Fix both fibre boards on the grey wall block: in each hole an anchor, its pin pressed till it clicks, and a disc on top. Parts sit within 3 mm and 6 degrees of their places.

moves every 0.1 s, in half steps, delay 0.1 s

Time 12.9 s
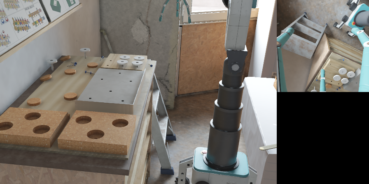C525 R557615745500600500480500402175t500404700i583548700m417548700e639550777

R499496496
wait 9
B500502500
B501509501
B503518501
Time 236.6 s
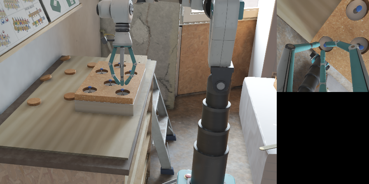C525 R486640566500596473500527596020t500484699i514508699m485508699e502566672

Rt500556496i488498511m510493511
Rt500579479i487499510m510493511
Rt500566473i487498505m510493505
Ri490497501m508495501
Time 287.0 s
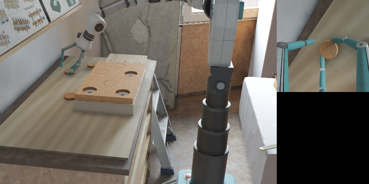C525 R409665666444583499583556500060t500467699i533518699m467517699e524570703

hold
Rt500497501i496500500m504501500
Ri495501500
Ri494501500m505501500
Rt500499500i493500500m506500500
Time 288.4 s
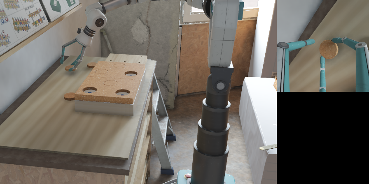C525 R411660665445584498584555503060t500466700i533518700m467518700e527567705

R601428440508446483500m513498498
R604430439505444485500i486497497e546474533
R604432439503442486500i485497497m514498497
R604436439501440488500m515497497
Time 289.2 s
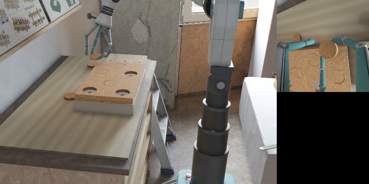C525 R449636642469591473567541562059t500466700i532518700m467517700e542559715

R613492433490436498500i482496496m518497497e536520520
R615502433487436501500e531522517
R615506433485436503500i481497496m519497496
R615508433483436504500m520497496
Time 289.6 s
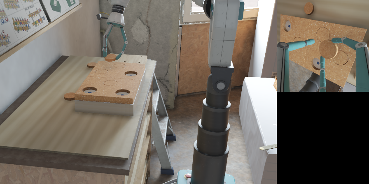C525 R470634629483590459539544581059t500466700i532517700m467518700e547562718

R610512436482440506500i480497496
R587522448484454507500m521496496
R559532464489468506500i479497496
R531526480m522496496
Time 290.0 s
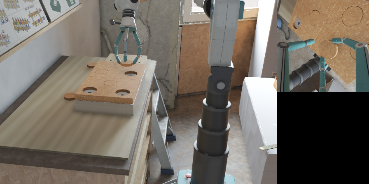C525 R490636617497585447506553584059t500466700i532517700m467518700e552567721

Ri478497496m523496496
R503502497498498500500
Ri477497495m524496495
hold
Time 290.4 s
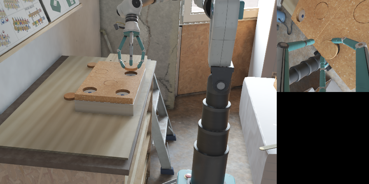C525 R494640615500583444500556583059t500466700i532517700m468517700e553570721

Ri476497495m525496495
hold
R503500497i475497495m526496494
R501518494
R502534492t500497500i477499495m524497495
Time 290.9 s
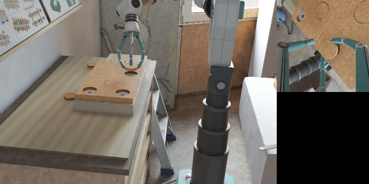C525 R494640615500583444500556583059t500466700i532517700m468517700e553570721

R502532492t500491500i483502496m518501496
R501516494t500488500i487505497m514503496
Ri488504497m513504496
Ri489502497m511503497
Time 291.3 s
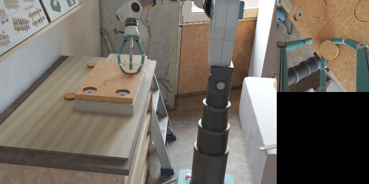C525 R494645614500583444500556583067t500457700i533521699m468520699e552572720

Ri490500498m510501498
Ri491500499m508500499
Ri493499499m507499499
Ri494499499m505499499
Ri495499500m504499500
Ri496499500m503499500
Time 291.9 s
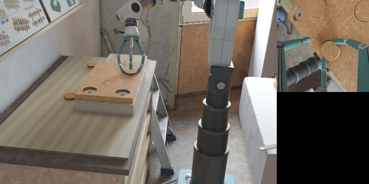C525 R494645614500583444500556583073t500454700i533524699m467524698e552572720

Ri498498500m502499500
Ri499498500m501499500
Ri500498500m500499500
Ri501499500m499499500
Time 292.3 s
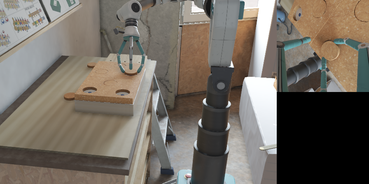C525 R494645614500583444500556583073t500454700i534523699m466523699e552572720

Ri502500500m498499500
Ri503500501m497500501
Ri504501501m496501501
Ri504501501m496501501
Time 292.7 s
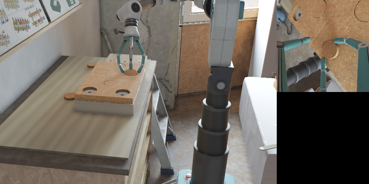C525 R494645614500583444500556583075t500454700i536522699m464522699e552572720

Ri503501500
hold
Rm498501500
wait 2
R492478510502504498500e507486504
R480462526505510495500t500503500i498499500m502499500e507476504
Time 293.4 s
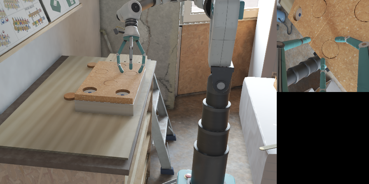C525 R494645614500583444500556583080t500454700i540523700m460523700e552572720

R455462558512522492500t500507499i491495499m509495499
R434476584517530489500t500518497i478487496m523487496
R420488601519536490500t500503500i496498500m504498500
R417494609519538490500t500494501i508504501m492504501
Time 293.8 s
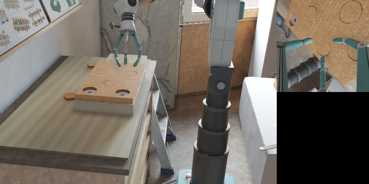C525 R487640623498586449511551585059t500463698i530517698m470517699e552568721

R417500609518540492500
R417502609518540492500
R417510607516540493500e483486492
R417518605516540493500
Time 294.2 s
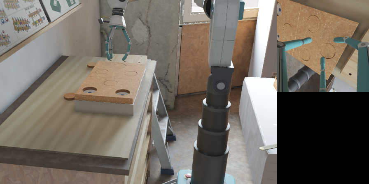C525 R471640644493591459534541584073t500457699i537521699m463521700e552566721

R420528603517540496500
R420534603517540498500
R422540602515540497500
R422544602515540499500
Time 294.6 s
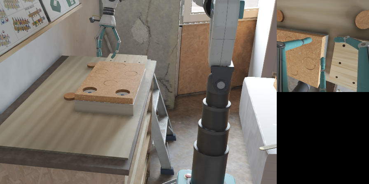C525 R456645664488595470556532577074t500457699i538521699m462521700e547564718

R423546600514540501500
R426544596514538503500
R440546575510530502500
R461546549508520502500
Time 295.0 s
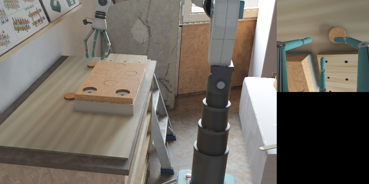C525 R444652681483596479571526565074t500457699i538521699m462521700e541567715

R479532522
hold
R500500500502502502500
hold
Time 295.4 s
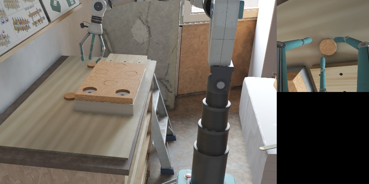C525 R436660690481597485578524557074t500457699i538521699m462521700e537570713

hold
R499510494
R498522491
R498532491e486510491
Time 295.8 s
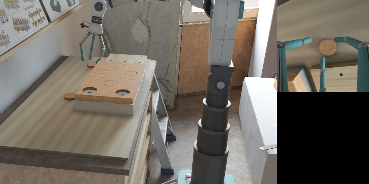C525 R436660690480597485578525557074t500457699i538521699m462521700e537570713

R500530492e491514494
R501518494e493512496
Re495508497
hold
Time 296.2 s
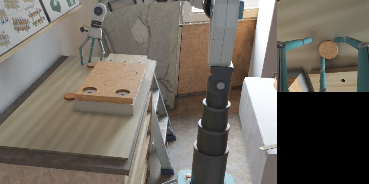C525 R436666689480597485578525557074t500457699i538521699m462521700e536571712

Rt500503500i497499500m503499500
Rt500505500i496498500m505498500
Rt500505500i496498500
Rt500505500i496498500m504498500
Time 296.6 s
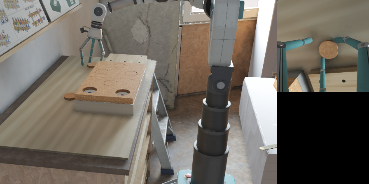C525 R436667689480597485578524557069t500459699i536520699m465520700e536571712

Rt500501500i499500500m501500500
Rt500504499i494497499m506497499
Rt500504499i493496499m508496499
Rt500505499i492496499m509495499
Ri492497499
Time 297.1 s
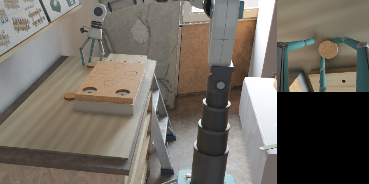C525 R436667689480597485578524557062t500465699i534518699m467519699e536571712

hold
hold
hold
R503468488500502500500
R504440474500506500500
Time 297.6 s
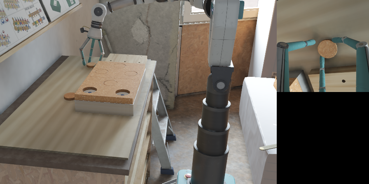C525 R436666689480597485578524557058t500468698i534517699m467516700e536571712

R507418440500512498500
R512414406502520498500
R516416383503526497500
R516420372503528497500
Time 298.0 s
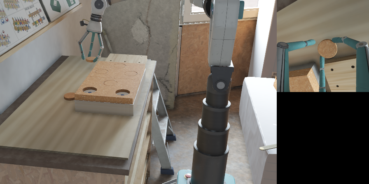C525 R436655681480597487582524552058t500468698i534517699m467516700e536565712

R516428370501530496500
R517436367500530498500e465452466
R518450361500532498500
R519462357500532498500
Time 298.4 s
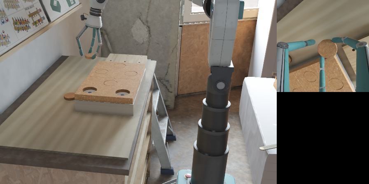C525 R439641656479597492591522534058t500468698i534517699m467516700e530556707

R518476352500534498500
R518486352500534500500
R518492352500534500500e438470419
R521496351500534500500
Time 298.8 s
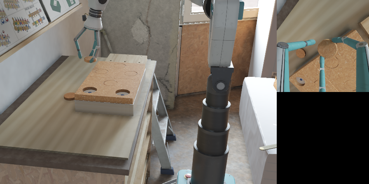C525 R442638630479598497596522515058t500468698i534517699m467516700e520550696

R519498351500534502500
R519498351500534502500
R518498352500534502500
R518498352500534502500
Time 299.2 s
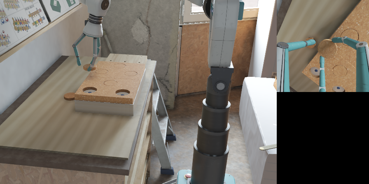C525 R444637604478597502597522495058t500468698i534517699m467516700e508545678

R520498353500532502500
R519500359499532504500e464496375
R517512387499526504500e474500394
R511524421500518502500
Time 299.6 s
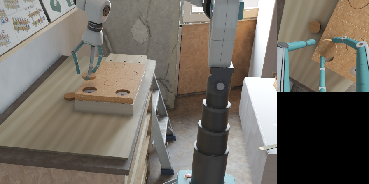C525 R447638582478597506595523478058t500468698i534517699m467516700e500543656

R507522459
hold
hold
R502498500500500502500
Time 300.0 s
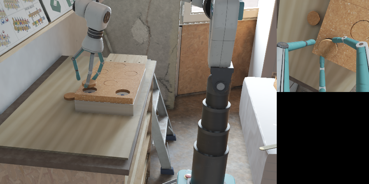C525 R448641572477597508592524470058t500468698i534517699m467516700e497544645

hold
hold
hold
R501518496
R499536494
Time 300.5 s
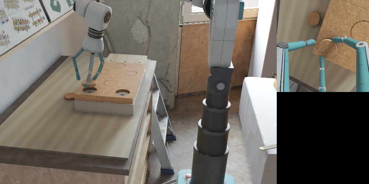C525 R448641572477597507592524470058t500468698i534517699m467516700e497544645

R501536494t500497500i495500499m504501499
Rt500490501i502504500m497505500
Rt500486501i506506500m493507500
Ri506506500m493506500
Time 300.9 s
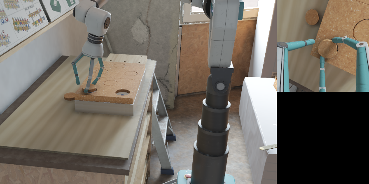C525 R447646572477597507592524470062t500464699i534518699m466518699e496547644

hold
Ri502501500m498501500
hold
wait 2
R493478505500498500500
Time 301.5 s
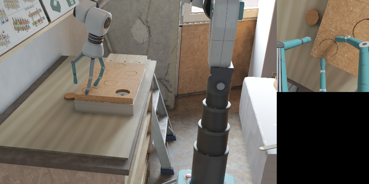C525 R447646572477597507592524470080t500454699i540523699m460523700e496547644

R478462516500492500500t500502500i498499500m503499500
R450464540500482500500t500507499i491495499m509495499
R429482562500472500500t500502500i498499500m502499500
R414510575500468500500
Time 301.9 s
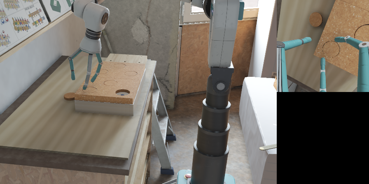C525 R444642574476597506594524475073t500457699i537521699m463521699e497546647

R411532577500468500500
R424562565500472500500
R437580552500476502500
R458582534502484502500
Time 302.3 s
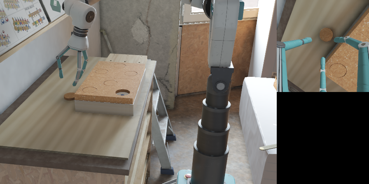C525 R430645586477597502597524491074t500457699i538522699m463522699e497553656

R476568517502490502500
R491540504
R498518500
hold
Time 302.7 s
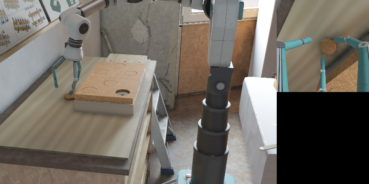C525 R423660592476597500597524500074t500457699i538522699m462522699e497562656

hold
hold
R501510496
R499522496
R499534496
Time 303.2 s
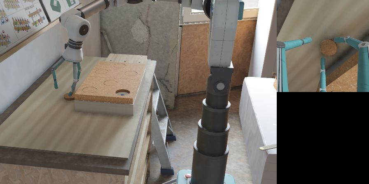C525 R422660593476597500597524500074t500457699i538522699m462522699e497563656

R499534496
R498522498
hold
hold
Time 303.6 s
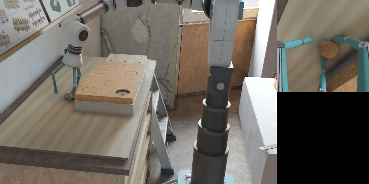C525 R422666592476597500597524500074t500457699i538522699m462522699e496567655

Rt500503500i498499500m502498500
Rt500505500i496498500m504497500
hold
R502498498t500505500i496498500m504498500
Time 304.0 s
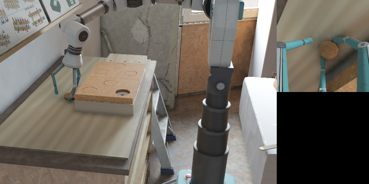C525 R422667592476597500597524500068t500460699i535520699m465520699e496567655

Rt500505500i496498500m505498500
Rt500500501i499500500m501500500
Rt500503499i495497499m506497499
Rt500503499i493496499m507497499
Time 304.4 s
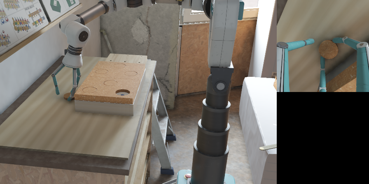C525 R422667592476597500597524500064t500464700i534519699m466519700e496567655

Rt500506499i491496499m509496499
hold
Ri492498499
hold
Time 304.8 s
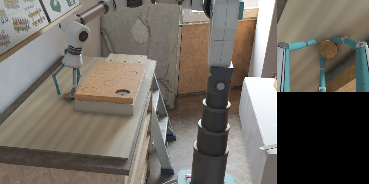C525 R422667592476597500597524500057t500470699i533517699m467516700e496567655

Rt500496501i495500500m504501500
Rm505501500
Ri494501501m506501500
Ri493500500m507500499
Ri492500499
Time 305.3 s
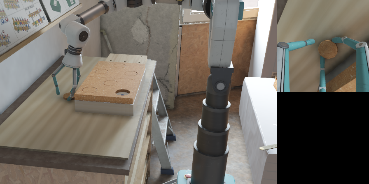C525 R422667592476597500597524500060t500466700i534517700m467518700e496567655

Ri491499499m508499499
R503494497i490499499m509499499
R505470497
R507438495i489499498m510498498
R516402493m511498498e507440514
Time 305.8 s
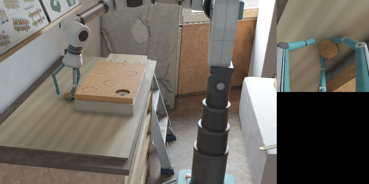C525 R422666592476597500597524500060t500466700i533518700m467518700e496566655

R530382486i488498498m512498498
R551378474500498500500i488498498
R573394467500496500500i487498498m513498498
R597426458500494498500i486498497m514497498
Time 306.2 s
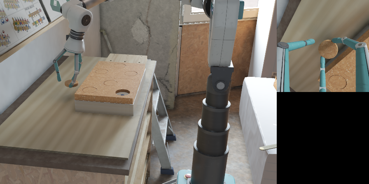C525 R426647590475597500597525501060t500466700i533518700m467518700e498554658

R616458450500494498500
R627482444500494498500i485498497m515497497
R631494443500494500500i485498497m516497497
R631498443500494498500e505470487
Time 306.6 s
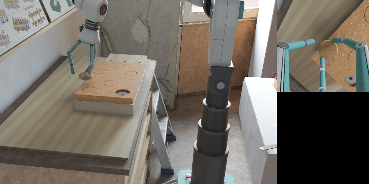C525 R442638583475597499597525504059t500466700i532518700m467518700e500545660

R631498443500494498500i484498497m517497497
R629498443500494498500m518496497
R625500446500494498500i483497497
R600514456500494498500i482497496m519496496
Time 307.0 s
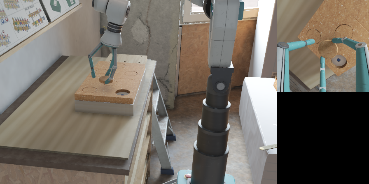C525 R467637572475597498597525508059t500466700i532518700m467518700e501539656

R570526470
R534524483i481497496m520496496
hold
R505502497i480497496m521496496
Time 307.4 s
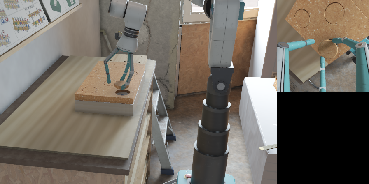C525 R481640566476597498596525510059t500466700i532517700m467517700e500539650

Rm522496496
Ri479497496
Rm523496496
R500502498i478497495m523496495
R501518496m524496495
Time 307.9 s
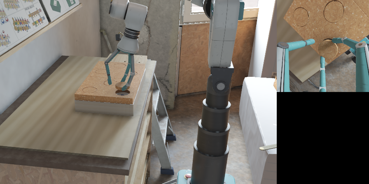C525 R482641566476597497597524510059t500466700i532517700m468517700e500539650

R499534496t500496500i480499496m521497495
R499532496t500491500i486502497m516501496
Rt500489500i489504497m512503497
Rt500492500i490504497m510504497
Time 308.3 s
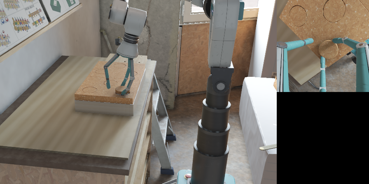C525 R481646565476597497597524510065t500460700i533520700m468519699e499542649

Ri491502498m508503498
R503498497i492501498m507501498
Ri494500499m506500499
Ri495499499m504500499
Ri496498500m503500500
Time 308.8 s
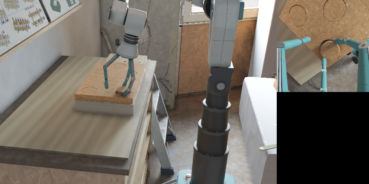C525 R481646565476597497597524510073t500454700i533525698m467524698e498542649

Ri498498500m502499500
Ri499498500m501499500
Ri500499500m500499500
Ri501499501m499499501
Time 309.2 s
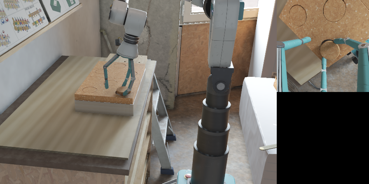C525 R481646565476597497597524510073t500454700i534523699m466524698e498542649

Ri502500501m498499501
Ri503500501m497500501
Ri504500500m496500500
Rm496501500
